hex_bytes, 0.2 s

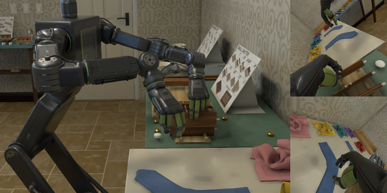R 73 433 1014, 0 100 0, 57 0 -82, 32, tips 15 24 124, 24 70 125, 6 70 125, -10 40 67, -21 39 59. L 180 488 1307, 0 100 1, 1 -1 100, 4, tips 15 -38 125, 24 -56 126, 7 -57 125, -10 -40 60, -21 -40 54. Base. Camera 588, -1 30 95, 100 2 0

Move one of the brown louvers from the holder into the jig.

800800800800800800AA48008008008008008008008008008008008008008008007FE8FD657800800800FFF8008008008008008008008008008017F37DE7F98027E4800800800
